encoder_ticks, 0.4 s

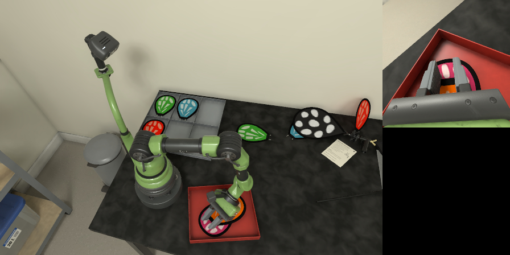R joints 40 74 97 -65 74 -28, 90 -221 32, -83 -12 -55, -15 99 0, 26. Camera -48 -457 868, 27 58 -77, 87 -50 -7
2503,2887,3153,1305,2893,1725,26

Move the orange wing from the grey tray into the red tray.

2503,2885,3155,1305,2893,1725,42
